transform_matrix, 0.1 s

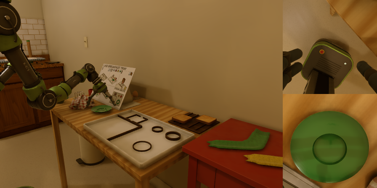R 579 -227 804, 0 0 -100, -50 87 0, 126, tips 0 -89 137, 12 87 138, -12 88 138. L 388 178 870, 0 0 -100, 40 -91 0, 84, tips 0 51 145, 12 -50 147, -12 -50 147. Base. Camera -272 -1095 1201, 81 53 -27, 54 -84 -2
right matrix: -0.865 -0.502 0.000 0.579 -0.502 0.865 0.001 -0.227 0.000 0.001 -1.000 0.804; gripper: 0.126; thumb: 0.000 -0.089 0.137; index: 0.012 0.087 0.138; middle: -0.012 0.088 0.138
left matrix: 0.914 0.405 -0.004 0.388 0.405 -0.914 -0.001 0.178 -0.004 0.000 -1.000 0.870; gripper: 0.084; thumb: 0.000 0.051 0.145; index: 0.012 -0.050 0.147; middle: -0.012 -0.050 0.147
base: 0.000 0.000 0.000

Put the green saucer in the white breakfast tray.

right matrix: -0.863 -0.506 0.006 0.579 -0.506 0.863 -0.002 -0.227 -0.004 -0.004 -1.000 0.793; index: 0.012 0.088 0.138
left matrix: 0.914 0.405 -0.002 0.388 0.405 -0.914 -0.001 0.178 -0.003 0.000 -1.000 0.870
